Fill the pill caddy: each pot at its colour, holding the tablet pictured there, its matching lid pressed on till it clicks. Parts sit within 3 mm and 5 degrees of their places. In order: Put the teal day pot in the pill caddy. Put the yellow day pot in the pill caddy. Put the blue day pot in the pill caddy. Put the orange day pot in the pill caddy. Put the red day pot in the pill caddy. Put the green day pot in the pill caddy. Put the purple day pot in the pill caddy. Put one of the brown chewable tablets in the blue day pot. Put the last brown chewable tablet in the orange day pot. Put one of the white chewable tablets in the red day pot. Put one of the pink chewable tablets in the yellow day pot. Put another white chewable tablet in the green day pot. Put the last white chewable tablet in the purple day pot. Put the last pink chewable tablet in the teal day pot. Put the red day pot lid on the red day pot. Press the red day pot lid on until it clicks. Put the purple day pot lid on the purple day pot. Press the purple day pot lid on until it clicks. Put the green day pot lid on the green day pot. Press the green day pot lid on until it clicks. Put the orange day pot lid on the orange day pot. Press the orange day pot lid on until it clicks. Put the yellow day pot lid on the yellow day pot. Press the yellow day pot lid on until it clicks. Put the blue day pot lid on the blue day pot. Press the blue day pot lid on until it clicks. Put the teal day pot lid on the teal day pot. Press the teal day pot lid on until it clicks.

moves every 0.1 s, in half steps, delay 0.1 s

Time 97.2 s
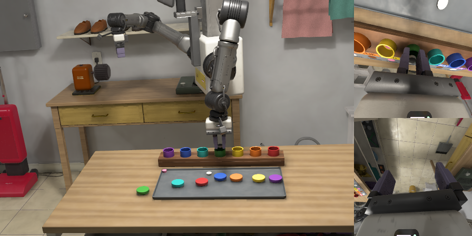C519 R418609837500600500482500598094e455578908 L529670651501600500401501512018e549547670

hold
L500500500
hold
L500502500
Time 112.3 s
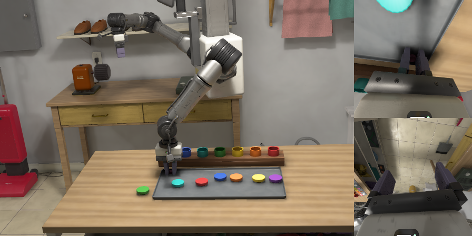C519 R418609836500600500482500598094e455578908 L480687636500600500401500512016e536582648

L511460507e510460515
L526450515
L553450530
L575456545
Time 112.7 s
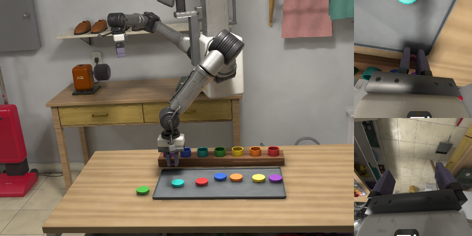C519 R418609836500600500482500598094e455578908 L484678639500600500401500512016e539574651

L588464555
L590472555e537430549
L581482550e527442543
L568490542e522458535
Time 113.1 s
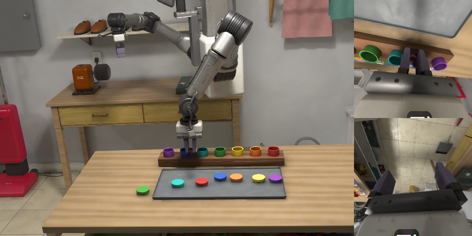C519 R418609836500600500482500598094e455578908 L503670650499600500401499512016e549559660

L545500529e510478519
L524508515e499492508
L509508505e496500500
hold
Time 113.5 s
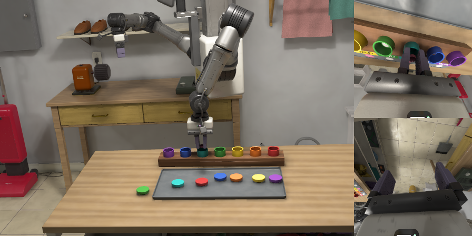C519 R418609837500600500482500598094e455578908 L511671655500600500401500512016e551553665

hold
L500500500
L500500500
L500506500
L500514500
L500516500
